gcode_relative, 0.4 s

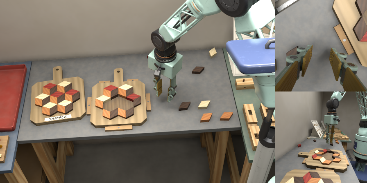R 553 454 878, 1 2 -100, 61 79 2, 46. Base. Camera -634 521 2285, 65 3 -76, -3 -100 -6

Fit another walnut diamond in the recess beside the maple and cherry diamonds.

G91 G1 X-18.3 Y-70.0 Z-15.0 A-0.2 B0.0 C7.8 S46.4
